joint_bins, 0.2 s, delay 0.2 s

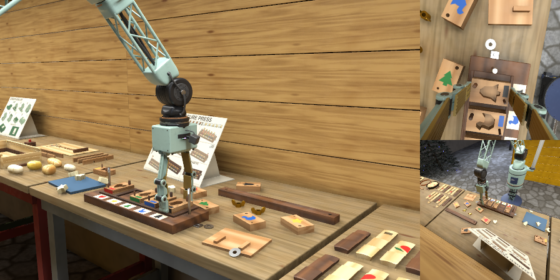R joints 11 46 98 0 36 77, 827 -159 901, 0 0 -100, -100 -2 0, 91. Torso joints 146. Base. Camera -4 -1063 1306, 73 66 -17, 67 -74 -1

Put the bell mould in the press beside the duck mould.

128 128 128 128 128 128 154 128 128 128 128
